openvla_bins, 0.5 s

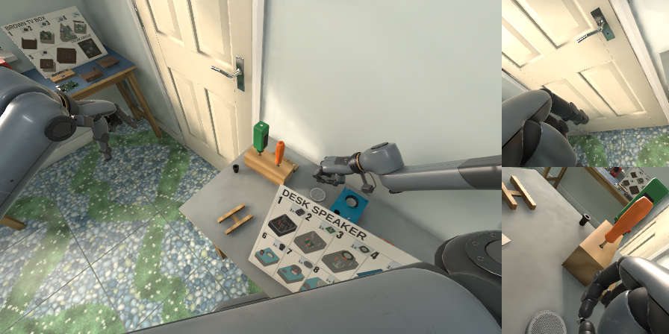R 263 53 761, 1 57 82, -85 -42 30, 0, tips 17 36 108, 25 54 109, 6 44 65, -13 42 58. L -332 -73 544, 0 59 80, -15 80 -59, 68, tips 17 12 122, 29 -101 125, 6 -44 75, -13 -40 66. Base. Head -11 54. Camera 733, 0 -58 -81

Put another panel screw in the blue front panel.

162 197 76 127 104 95 0 128 128 128 128 128 128 128 128 128 128 128 128 128 128 128 128 128 128 182 128 128 128 128 128 128 128 128 128 128 128 128 128 128 128 128 128
